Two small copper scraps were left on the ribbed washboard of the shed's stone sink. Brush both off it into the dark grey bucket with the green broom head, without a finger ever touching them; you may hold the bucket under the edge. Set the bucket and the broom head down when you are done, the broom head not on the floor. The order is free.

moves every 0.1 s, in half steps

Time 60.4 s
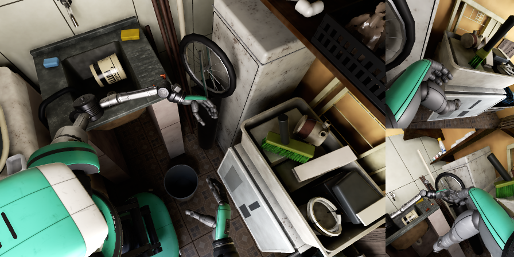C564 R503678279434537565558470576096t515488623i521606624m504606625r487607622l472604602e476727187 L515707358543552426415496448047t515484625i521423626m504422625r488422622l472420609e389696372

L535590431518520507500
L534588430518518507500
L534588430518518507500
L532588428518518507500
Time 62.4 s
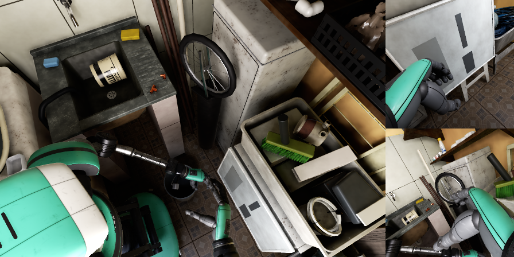C564 R503678278434537565558470576096t515488623i521606624m504606625r487607622l472604602e476727187 L508799309526589463403524491047t515484625i521422626m504422625r488422622l472420609e397729344

L399566516517498483500
L397560519518498484500
L396558524519498487500
L396552527519496487500
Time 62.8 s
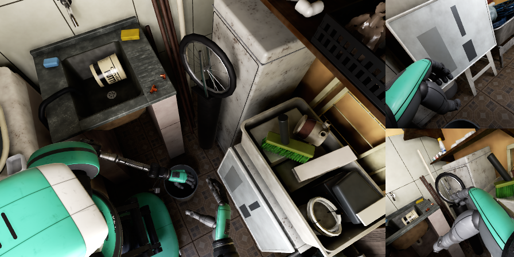C564 R503678278434537565558470576096t515488623i521606624m504606625r487607622l472604602e476727187 L486813314537590476407537494047t515484625i521422626m504422625r488422622l472420609e379731337

L395548531519494487500
L394546533520494488500
L394542535520494491500
L398538533520494491500
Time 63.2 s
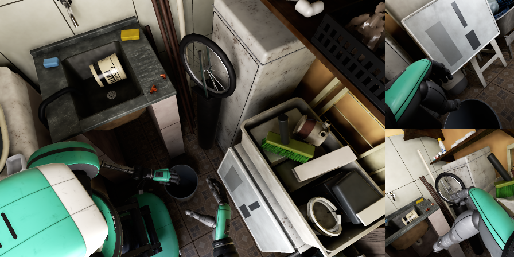C564 R503678278434537565558470576096t515488623i521606624m504606625r487607622l472604602e476727187 L464822322545589490411545495047t515484625i521422626m504422625r488422622l472420609e366729330

L408532531519494492500
L429524525517494495500
L453516516511496499500
L477508510506498499500
